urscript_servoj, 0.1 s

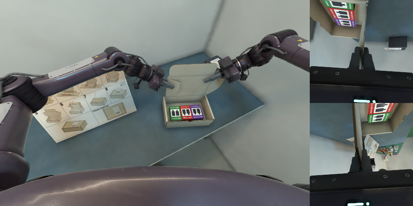R joints 97 58 -108 74 -58 59 27, 544 -245 993, -5 82 -57, -100 -5 2, 3. L joints 74 32 -82 89 -43 17 60, 532 -81 965, 3 -82 -58, 100 5 -2, 7. Torso joints 720. Base. Head 0 56. Camera 128 -1 1419, 55 0 -83, 0 -100 0
servoj([1.6865, 1.0063, -1.8796, 1.2916, -1.0162, 1.0383, 0.4692]) # right
rq_move(249) # right
servoj([1.2889, 0.5553, -1.4358, 1.5464, -0.7419, 0.2928, 1.0505]) # left
rq_move(239) # left
set_torso([0.720])
set_base([0.000, 0.000, 0.0000])
set_head([-0.0014, 0.9791])

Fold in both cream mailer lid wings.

servoj([1.6813, 1.0126, -1.8713, 1.2968, -1.0113, 1.0319, 0.4797]) # right
rq_move(156) # right
servoj([1.2875, 0.5540, -1.4372, 1.5492, -0.7409, 0.2871, 1.0516]) # left
rq_move(255) # left
set_base([0.000, 0.000, -0.0004])
